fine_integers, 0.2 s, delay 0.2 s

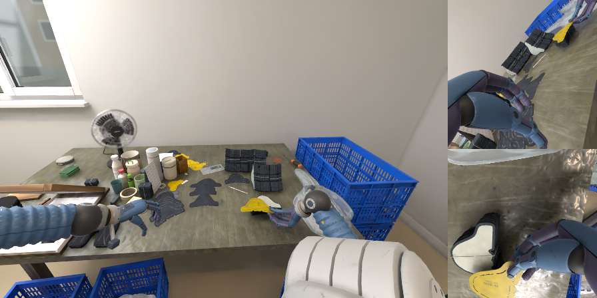R 311 -706 75, 95 -2 -32, -32 1 -95, 0, tips 15 38 143, 22 50 142, 7 51 142, -10 45 137. L 594 -269 136, 3 -34 -94, -8 94 -34, 50, tips 15 -9 144, 23 -73 142, 6 -74 142, -10 -74 138. Camera 57 -74 707, 59 -68 -45, -75 -66 1
31060,-70615,7526,-14321,14654,-10472,0,1474,3788,14320,2239,5040,14206,663,5073,14245,-1024,4501,13739,59435,-26949,13595,-1348,30790,-5395,4993,1471,-853,14405,2292,-7341,14193,597,-7353,14181,-1031,-7448,13767

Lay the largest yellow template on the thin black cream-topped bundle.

30129,-74556,7197,-14068,15107,-10789,34,1590,4716,14234,2214,4512,13952,615,4658,14019,-1025,4496,13741,59411,-26932,13611,-1348,30791,-5397,5004,1471,-867,14347,2290,-7348,14190,594,-7360,14176,-1028,-7455,13762
